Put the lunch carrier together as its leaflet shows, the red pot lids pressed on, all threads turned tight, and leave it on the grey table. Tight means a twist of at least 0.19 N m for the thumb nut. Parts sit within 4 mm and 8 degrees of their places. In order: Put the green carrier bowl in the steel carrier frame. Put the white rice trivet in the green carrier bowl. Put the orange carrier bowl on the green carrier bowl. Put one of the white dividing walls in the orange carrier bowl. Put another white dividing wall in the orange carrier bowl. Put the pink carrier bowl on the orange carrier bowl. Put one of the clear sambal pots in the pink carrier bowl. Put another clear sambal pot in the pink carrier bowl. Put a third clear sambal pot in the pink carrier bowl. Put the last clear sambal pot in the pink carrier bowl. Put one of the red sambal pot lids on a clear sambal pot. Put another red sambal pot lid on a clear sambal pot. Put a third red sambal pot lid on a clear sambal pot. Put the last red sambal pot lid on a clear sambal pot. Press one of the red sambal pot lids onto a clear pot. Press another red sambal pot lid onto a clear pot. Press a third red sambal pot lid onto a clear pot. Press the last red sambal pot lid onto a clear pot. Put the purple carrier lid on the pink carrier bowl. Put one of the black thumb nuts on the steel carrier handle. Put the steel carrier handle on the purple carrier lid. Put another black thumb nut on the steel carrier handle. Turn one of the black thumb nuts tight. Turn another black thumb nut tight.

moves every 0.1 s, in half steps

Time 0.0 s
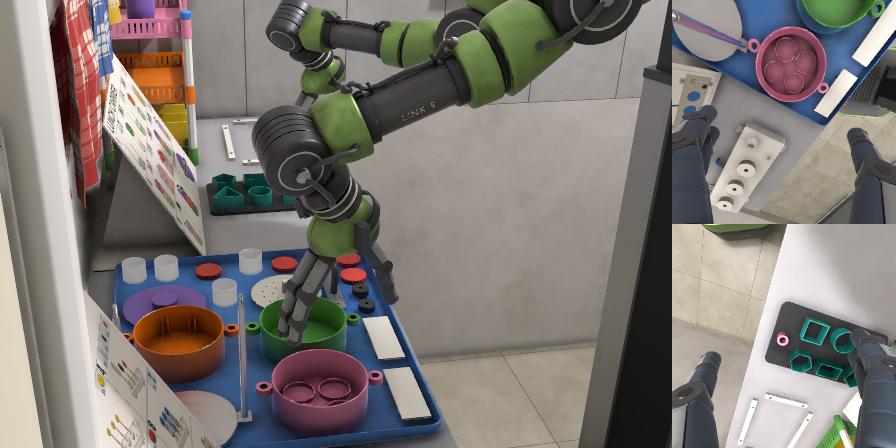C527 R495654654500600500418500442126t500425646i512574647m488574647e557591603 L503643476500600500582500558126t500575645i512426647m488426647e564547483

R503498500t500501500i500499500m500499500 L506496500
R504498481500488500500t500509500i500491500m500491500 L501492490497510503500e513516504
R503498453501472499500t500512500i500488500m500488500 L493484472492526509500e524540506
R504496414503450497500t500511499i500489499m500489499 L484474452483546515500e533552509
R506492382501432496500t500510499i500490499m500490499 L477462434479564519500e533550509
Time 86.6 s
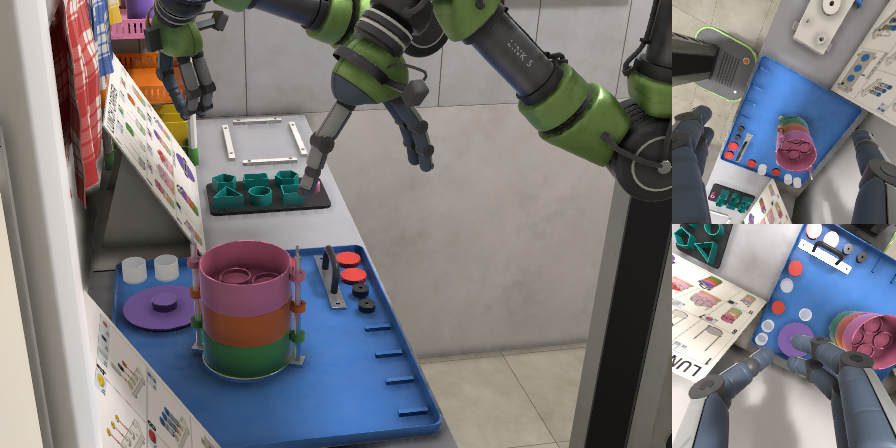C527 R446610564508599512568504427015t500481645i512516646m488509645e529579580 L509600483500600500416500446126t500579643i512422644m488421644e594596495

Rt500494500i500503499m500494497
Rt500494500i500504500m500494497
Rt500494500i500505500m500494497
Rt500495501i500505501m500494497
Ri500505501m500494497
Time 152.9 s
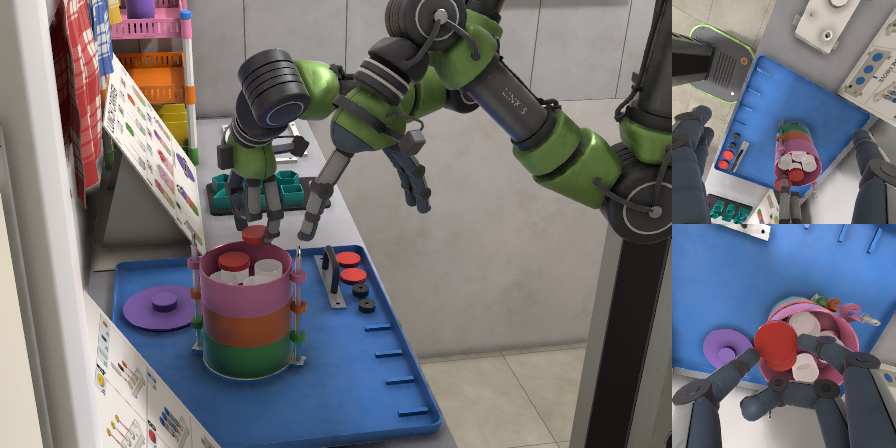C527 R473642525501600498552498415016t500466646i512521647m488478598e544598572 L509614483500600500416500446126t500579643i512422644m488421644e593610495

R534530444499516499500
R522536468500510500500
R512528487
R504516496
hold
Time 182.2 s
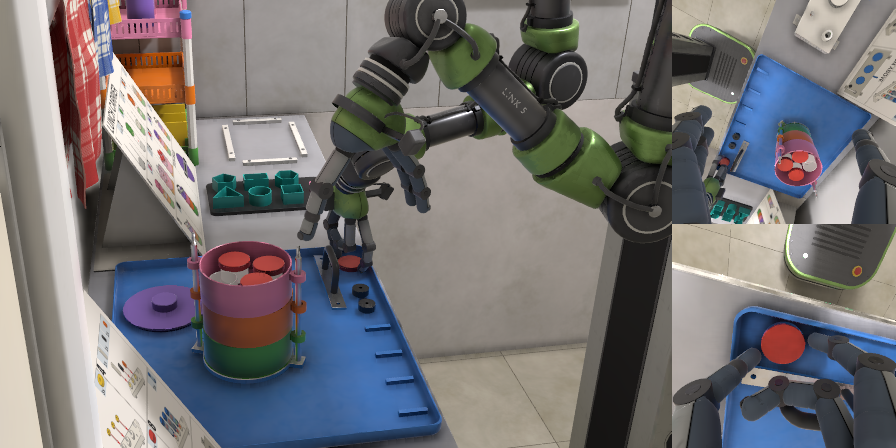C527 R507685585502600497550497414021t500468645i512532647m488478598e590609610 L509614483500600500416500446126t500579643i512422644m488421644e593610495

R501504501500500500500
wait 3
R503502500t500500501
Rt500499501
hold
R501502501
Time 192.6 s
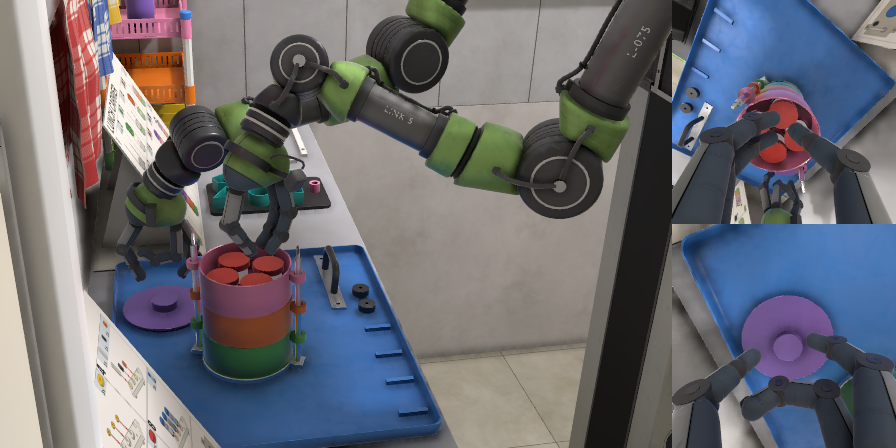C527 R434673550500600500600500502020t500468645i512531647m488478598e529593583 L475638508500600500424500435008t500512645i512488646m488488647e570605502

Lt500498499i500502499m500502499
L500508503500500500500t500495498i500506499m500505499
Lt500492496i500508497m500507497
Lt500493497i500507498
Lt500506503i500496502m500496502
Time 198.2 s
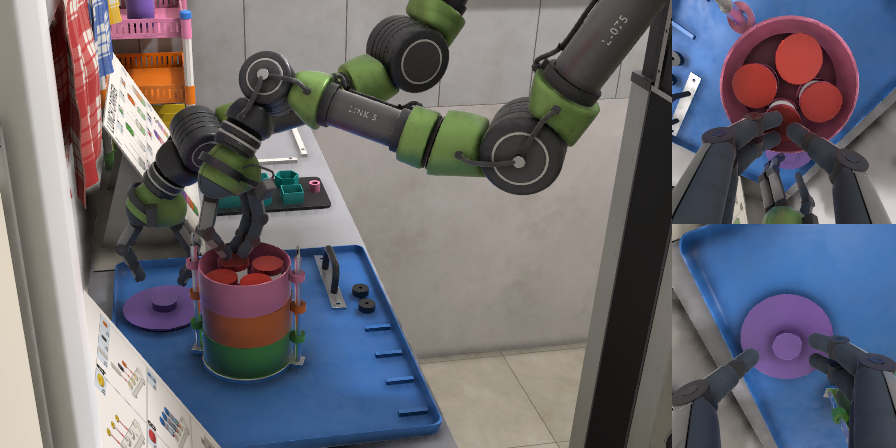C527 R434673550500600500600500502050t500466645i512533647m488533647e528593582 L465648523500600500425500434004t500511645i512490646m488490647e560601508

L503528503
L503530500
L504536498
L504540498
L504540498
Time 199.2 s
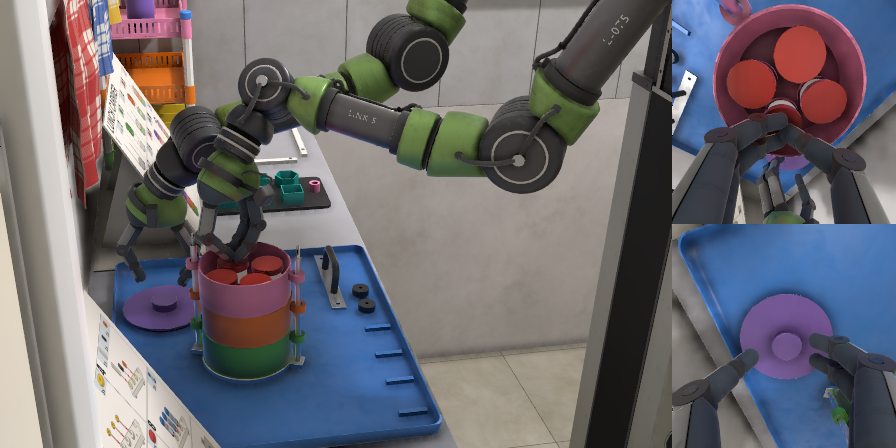C527 R434673549500600500600500502050t500466645i512533647m488533647e528593582 L465650524499600500424500434000t500504641i512495643m488496643e560601508

L511478497t500493497i500505499m500505499
L529474492t500497499i500503500m500503500
L551476487t500509504i500494503m500493503
L567488484t500508504
L569498482
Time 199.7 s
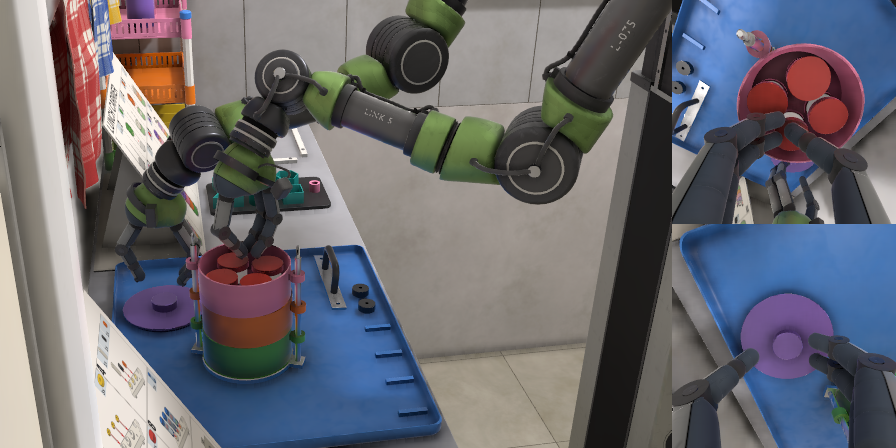C527 R434673549500600500600500502050t500466645i512533647m488533647e529594583 L472646522500600500424500434002t500510645i512491646m488491646e565603506

L551508487
L529516492m500499500
L511524497
L506530500
L503530500
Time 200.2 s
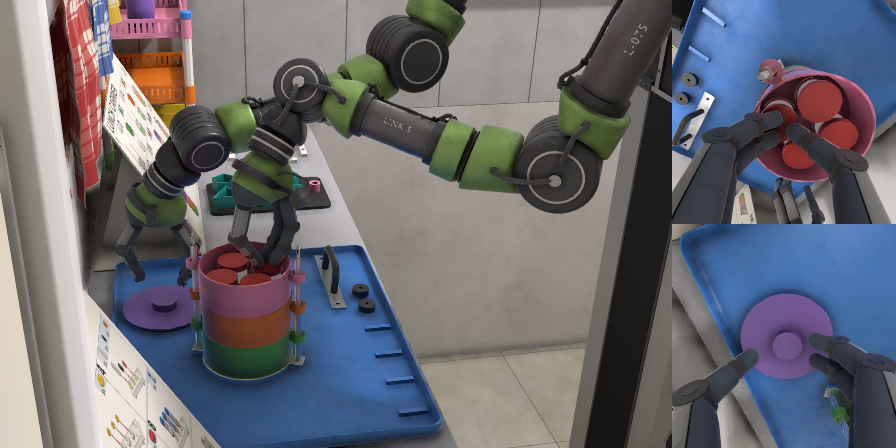C527 R434673549500600500600500502050t500466645i512533647m488533647e528593582 L476649521499600500425500434004t500511645i512490646m488489646e571605505

L504536501
L503538500i500499501m500500501
L504540498
L504540498t500498500i500500501m500500501
Lt500495498i500502499m500502499
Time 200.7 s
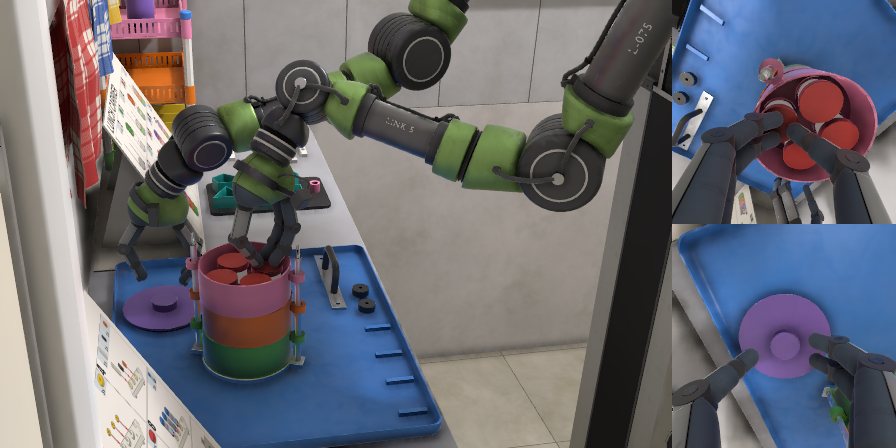C527 R435673549500600500600500502050t500466645i512533647m488533647e528593582 L476649521498600500425499434004t500511645i512490645m488489645e571605505

L504526498t500491496i500505498m500505498
L504506498t500489496i500507498m500507498
L507470498t500490496i500507498m500507498
L507438498
L506434500t500495498i500504499m500504499
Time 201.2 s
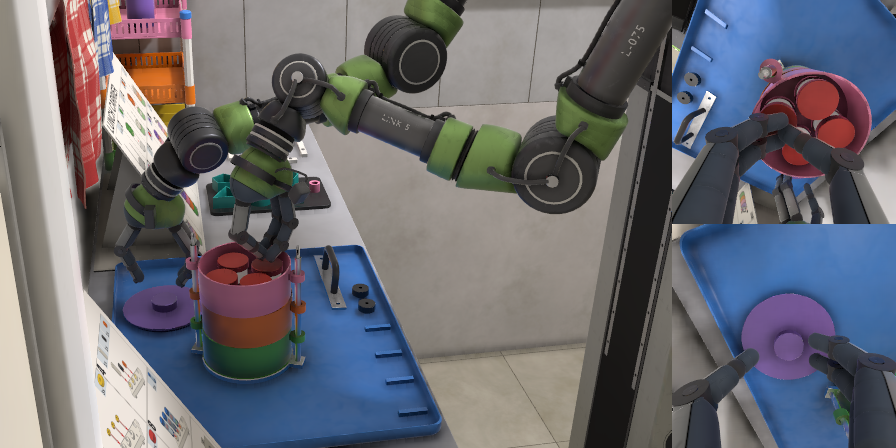C527 R433674549500600500600500502050t500466645i512533647m488533647e528593582 L476647521500600500425500434000t500503641i512496643m488495643e571605505

Lt500509504i500494503m500494503
hold
hold
L500498500
hold
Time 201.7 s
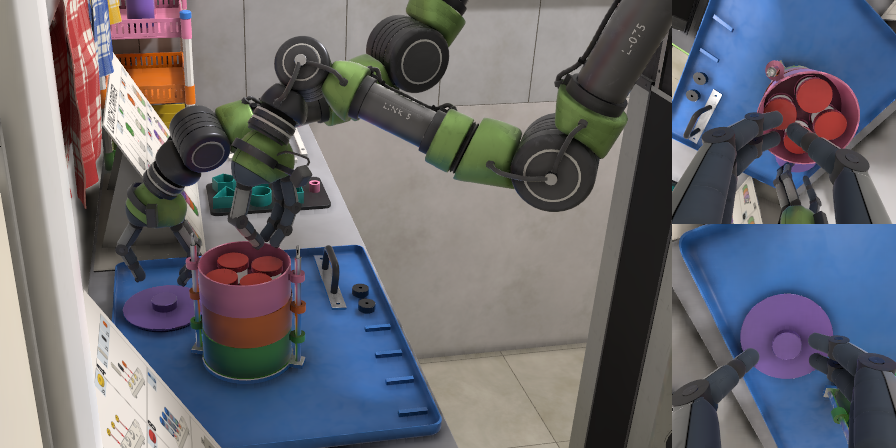C527 R434673549500600500600500502050t500466645i512533647m488533647e528593582 L477641521500600500424500434004t500511645i512490646m488490646e570605505

hold
hold
R505510494 L507484490500502500500t500509500i500490500m500491500
R505524489 L512472476500506500500t500512500i500487500m500487500
R505536486 L522460450500512500500
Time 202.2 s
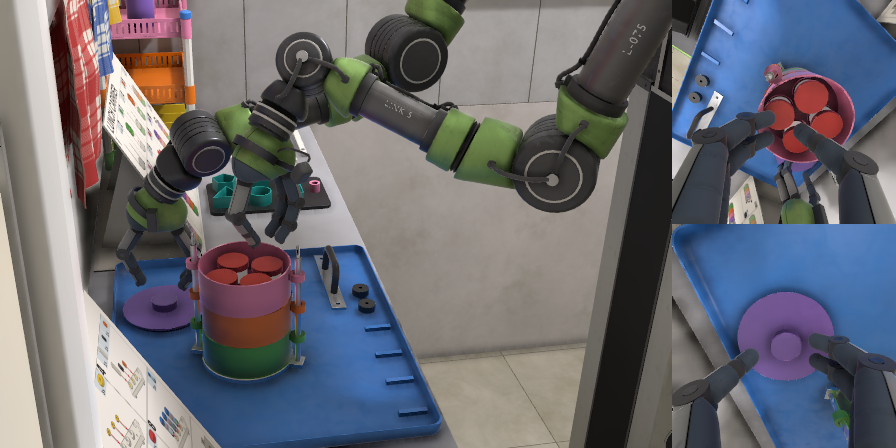C527 R434675549500600500600500502050t500466645i512533647m488533647e528593582 L477639519500600500423500436022t500520645i512481646m488481646e570605505

R505542486 L532458425500516500500t500506500
R505538489 L541464398500520500500
R505530494 L548472378500522500500
R503516497 L554484370500524500500
R503508500 L554494370499524501500
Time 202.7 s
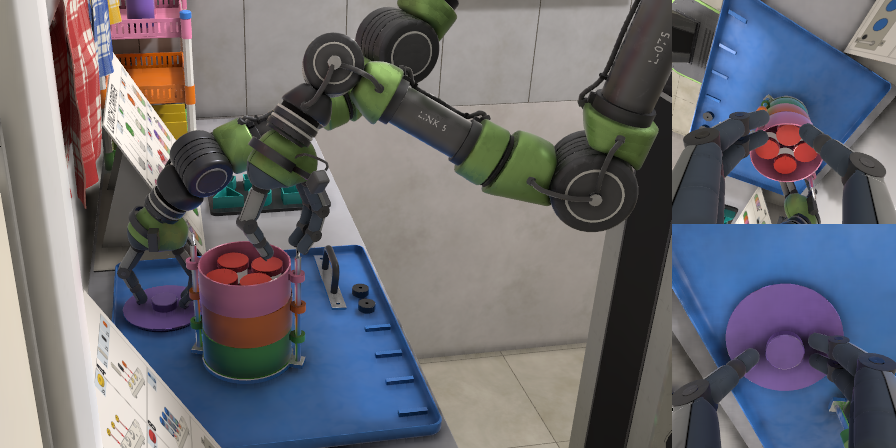C527 R435682547500600500600500502050t500466645i512533647m488533647e524590579 L485633498500600501415501447030t500524645i512477646m488477646e579608498

L549502384499522501500
L541504404499518501500
L528504435500512500500
hold
hold
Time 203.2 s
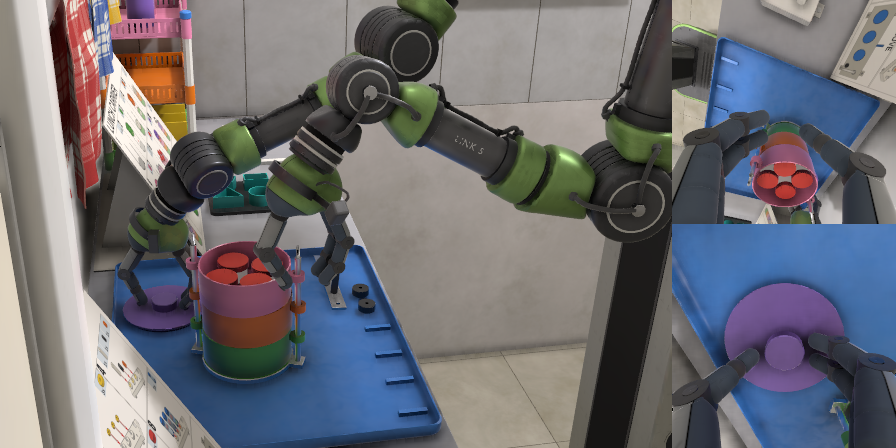C527 R435682547500600500600500502050t500466645i512533647m488533647e524589579 L492634482500600501410500456030t500524645i512477646m488477646e588609494

hold
hold
Rt500504500i500496500m500496500
Rt500511500i500488500m500488500
Rt500512500m500488500
Rt500502500i500498500m500498500
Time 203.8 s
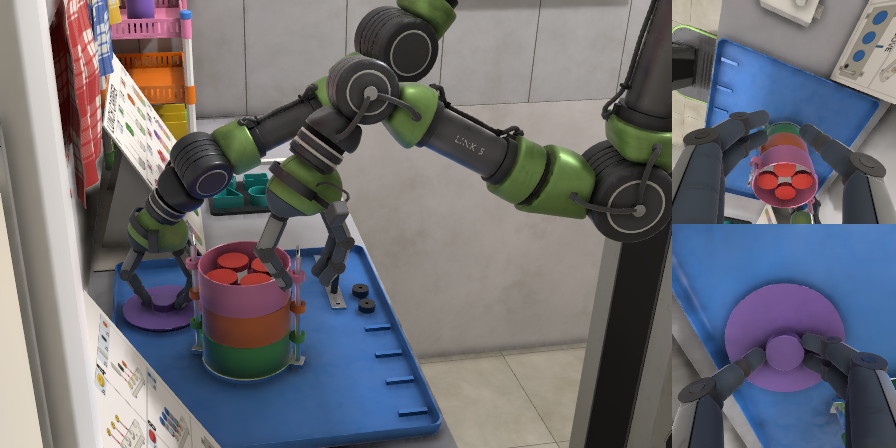C527 R435682547500600500600500502034t500474645i512525647m488524647e524589579 L492634482500600501410500456030t500524645i512477646m488477646e588609494

Rt500505499i500496499m500497499
Rt500509497i500493498m500494498
R501494501t500510497i500492498m500492498
R501480501t500510497i500491498m500491498
R503458500501500501500
R504428498503500500500
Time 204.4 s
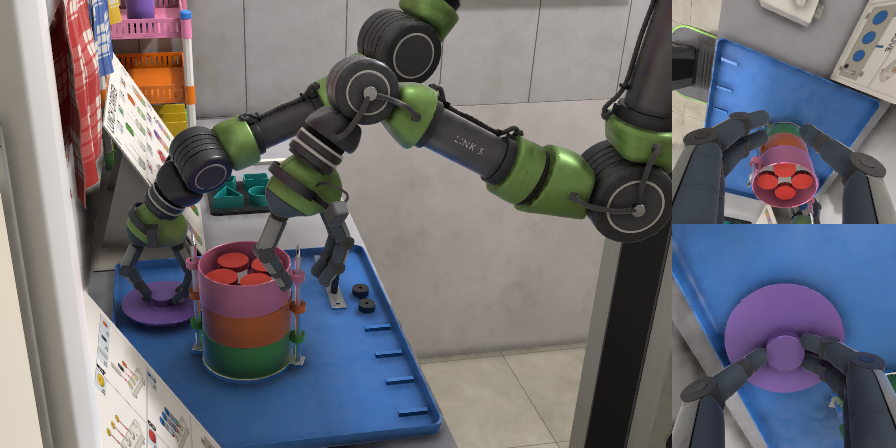C527 R434680547500600500600500502032t500475645i512524647m488524646e525590580 L492634482500600501410500456030t500524645i512477646m488477646e588609494

R508402497
R512374493504500498500
R518356490504500498500
R526346481507500498500
R533342473507500498500
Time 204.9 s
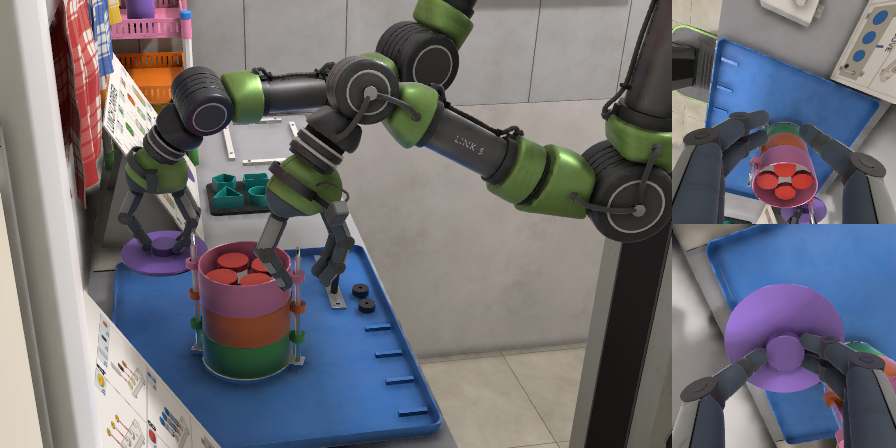C527 R437654545500600503600500502032t500475645i512524647m488524646e532595581 L492634482500600501410500456030t500524645i512477646m488477646e588609494

R546346463508500497500
R555352456
R570364443506500497500
R581380434507500498500
R594406423508500497500
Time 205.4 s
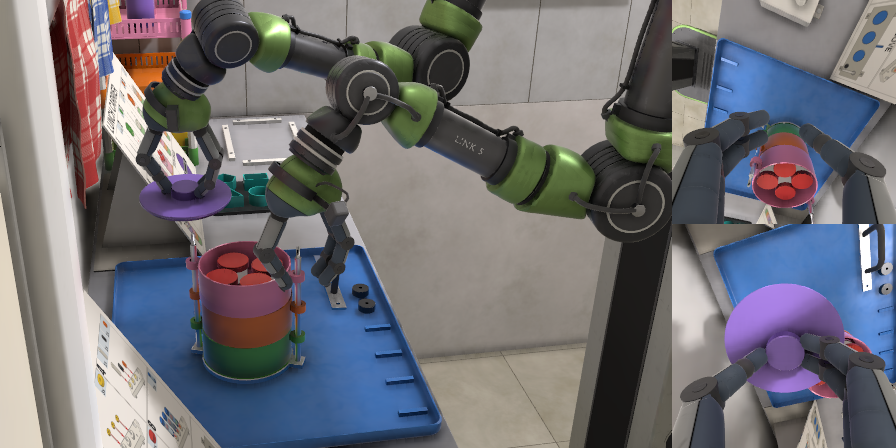C527 R449627535501600507600499502032t500475645i512524647m488524646e535596577 L492634482500600501410500456030t500524645i512477646m488477646e588609494

R602436418508500497500
R602482418
R594524423506500497500
R576562440506500497500
R557582457506500497500
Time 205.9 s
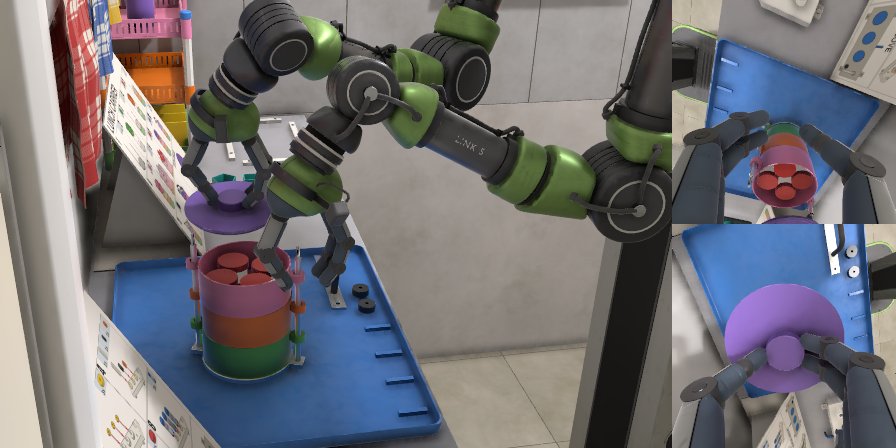C527 R467627520503599512600497502032t500475645i512524647m488524646e542597571 L492634482500600501410500456030t500524645i512477646m488477646e588609494

R535582475
R518568487
R510542495
R506522500500500500500
hold
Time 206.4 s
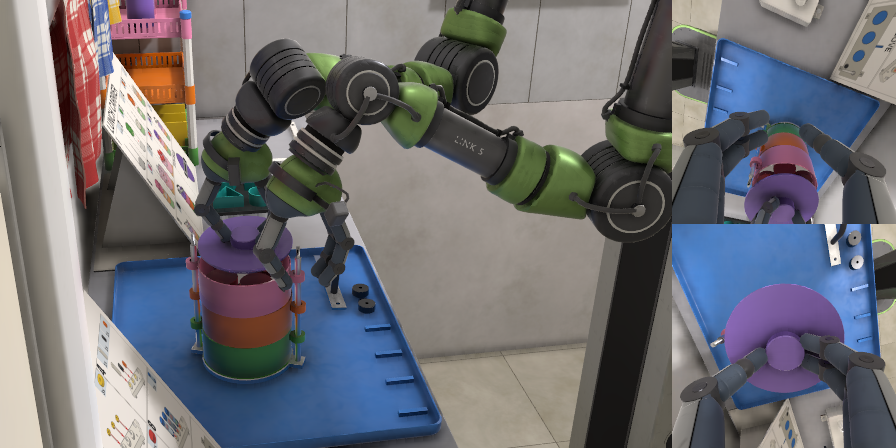C527 R470638517503599513600496502032t500475645i512524647m488524646e546598571 L492634482500600501410500456030t500524645i512477646m488477646e588609494

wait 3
Ri500490497m500492498
hold
R500498503
hold
hold
R500506503
R501514501
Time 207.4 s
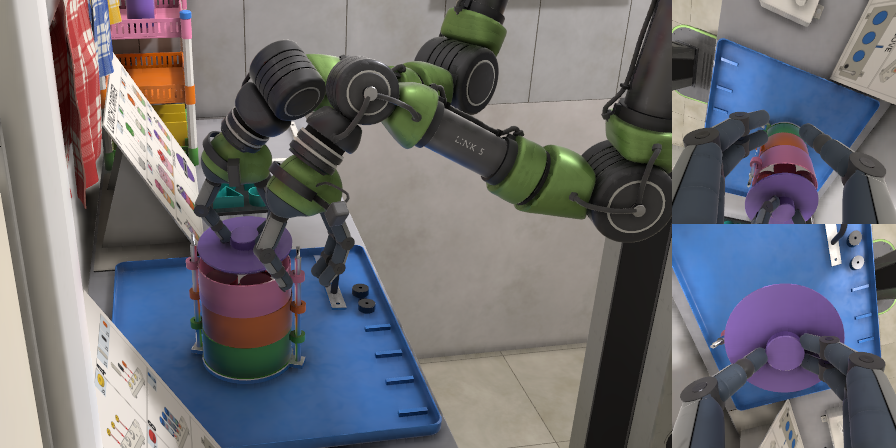C527 R470638518503599513600496502032t500475645i512524647m488524646e546598571 L492634482500600501410500456030t500524645i512477646m488477646e588609494

R500520500499502499500
R500520497
R500514494
R500510492497500500500
R500508494492500500500
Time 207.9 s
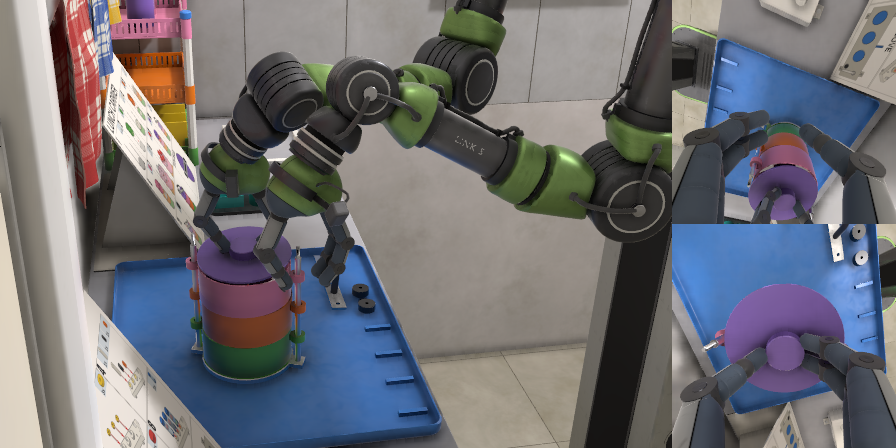C527 R469642517504599513600496501032t500475645i512524647m488524646e545598571 L492634482500600501410500456030t500524645i512477646m488477646e588609494

R501508499486500503500
R503508506482500505500
R503508508480500506500
R503508508483500503500
R502508507
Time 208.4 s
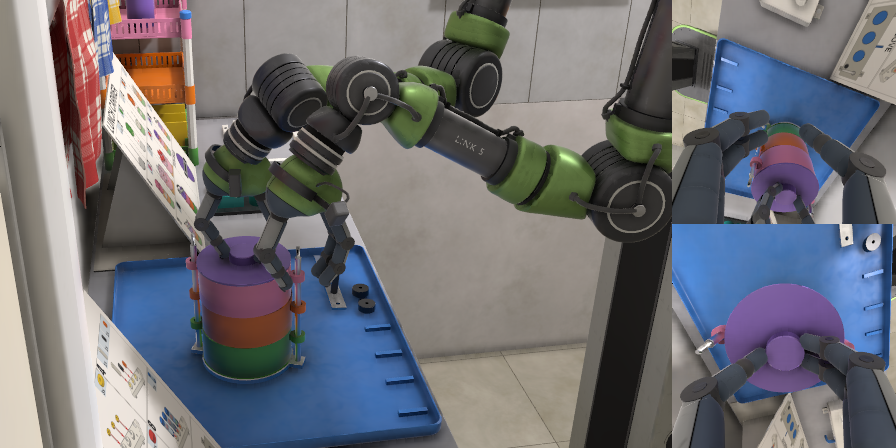C527 R469644517502600502600498501032t500475645i512524647m488524646e548601575 L492634482500600501410500456030t500524645i512477646m488477646e588609494

R502504504
hold
R503500503499500501500
hold
hold
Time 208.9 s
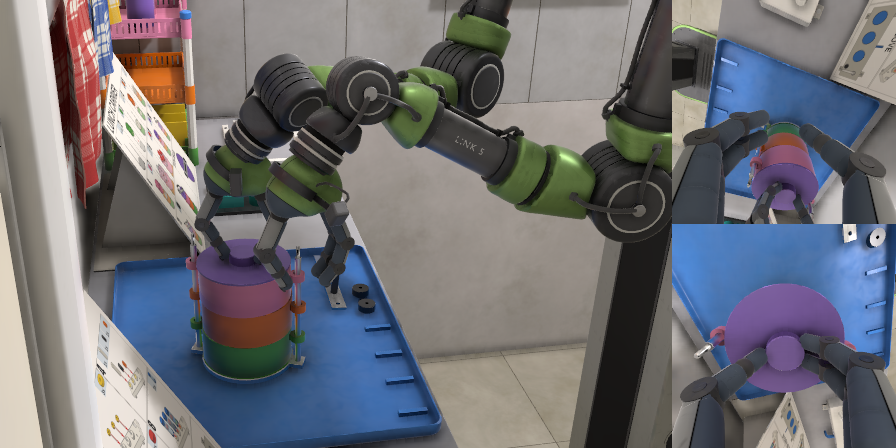C527 R469645517501600500600499501031t500475645i512524646m488523646e549601576 L492634482500600501410500456030t500524645i512477646m488477646e588609494

R501500501
Rt500507498i500493498m500494498
Rt500502500i500498500m500498500
Rt500499500i500501500m500501500
R501498501t500498500i500502500m500502500 L501498501
R501494501t500497500i500503500m500503500
R504482504500502500500t500496500i500504500m500504500
R510466510500508500500t500496500i500505500m500505500
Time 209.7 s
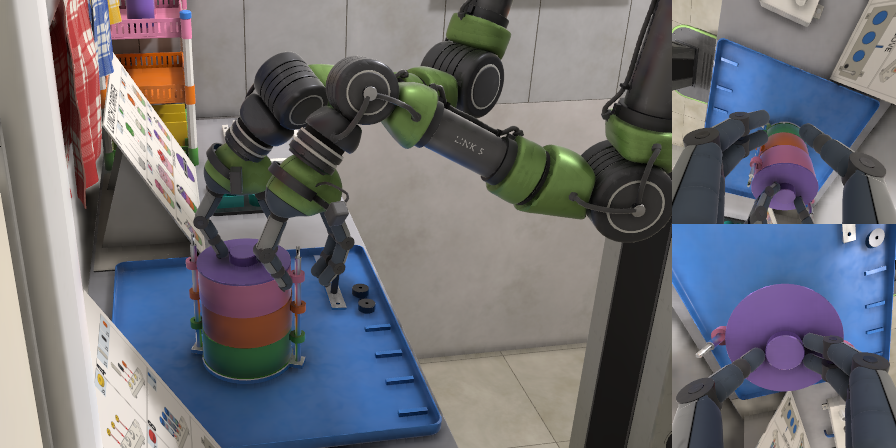C527 R470643517501600500600499501040t500471645i512528647m488528647e549601576 L492634482500600501410500456030t500524645i512477646m488477646e588609494

R523460525500520500500
R542464543500534500500i500502500
R564484566500552500500t500499501
R583508586500566500500
R595536600500578500500t500499500
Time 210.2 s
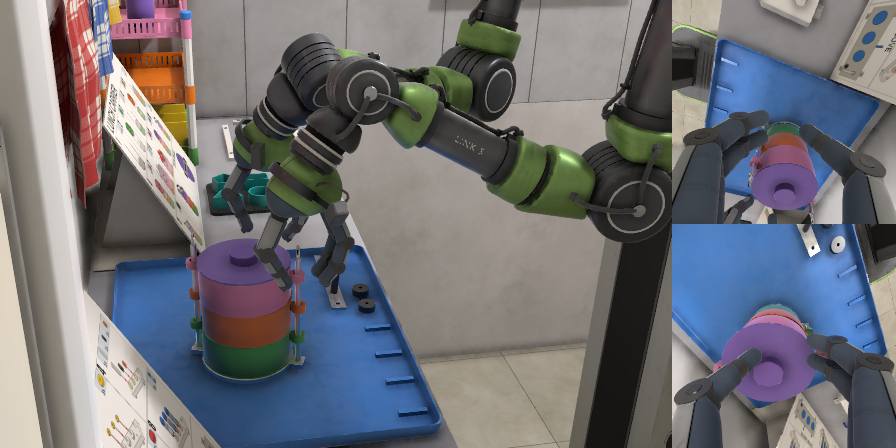C527 R480640527501600499596499472046t500468646i512531647m488531647e555604581 L492634482500600501410500456030t500524645i512477646m488477646e588609494

R601558609503586500500
R604576608503588500500
R602588607503590500500
R598596603503590500500
R594602599503588500500
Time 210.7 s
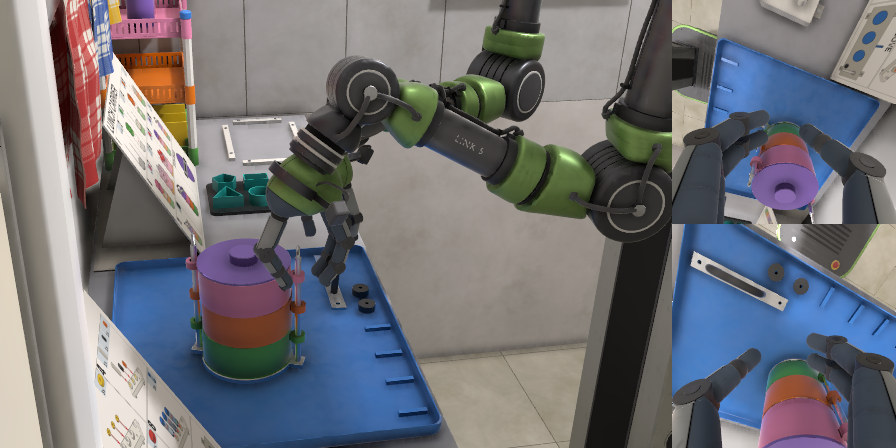C527 R499655548500600499563499423046t500468645i512531647m488531647e569609595 L492634482500600501410500456030t500524645i512477646m488477646e588609494

R583606589503584500500
R573608577503576500500
R554598559500562500500
R540582543500548500500
R523554525500530500500
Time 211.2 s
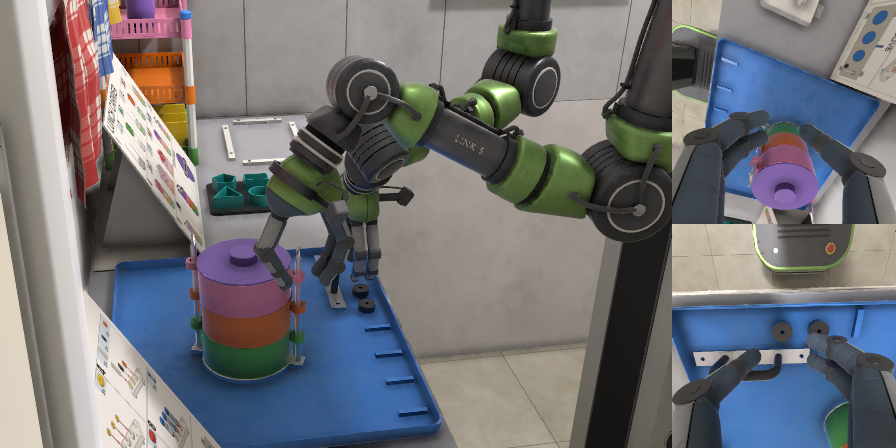C527 R511675561500600499523500403046t500468645i512531647m488531647e577610603 L492634482500600501410500456030t500524645i512477646m488477646e588609494

hold
hold
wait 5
R501500499
hold
R501500499
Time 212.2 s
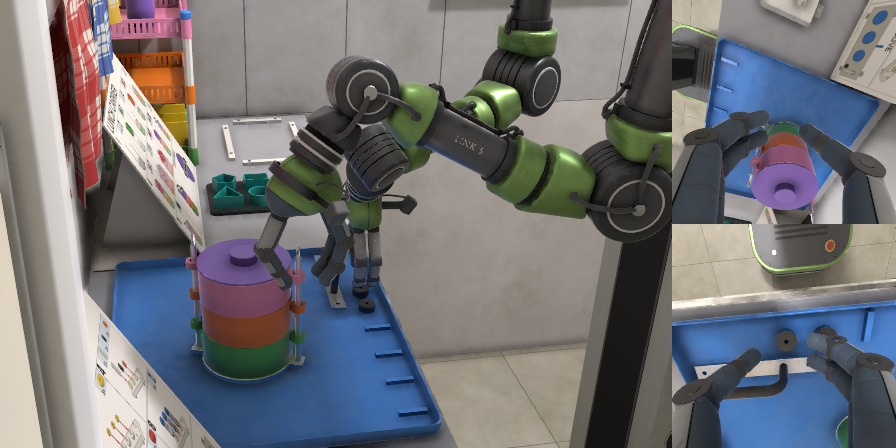C527 R512677562500600500519500402046t500468645i512531647m488531647e578610603 L492634482500600501410500456030t500524645i512477646m488477646e588609494

hold
hold
R503510500t500505500i500495500m500495500
R503522500
R503532500i500495500m500495500
R503536500i500499500m500499500
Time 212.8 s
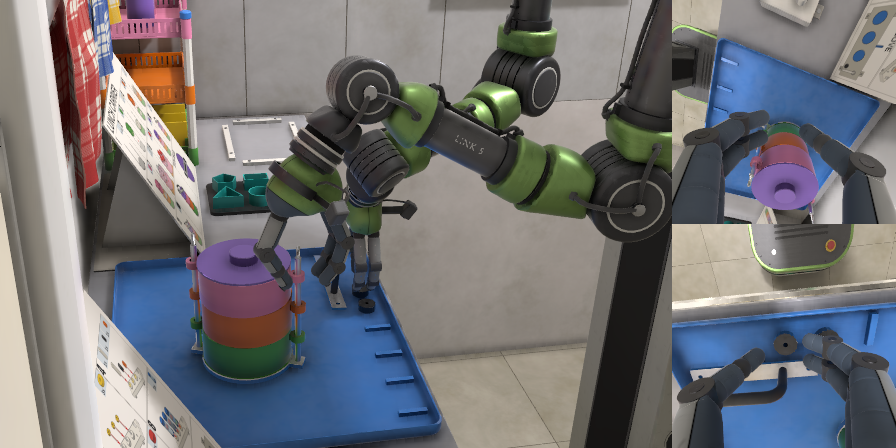C527 R512680562500600500519500402037t500472645i512526647m488526647e577610603 L492634482500600501410500456030t500524645i512477646m488477646e588609494

R501532501t500503499i500497499m500497499
R501524501t500503500i500498500m500498500
R500514500t500503500i500497500m500497500
Rt500506499i500494499m500495499
Rt500501500i500499500m500499500
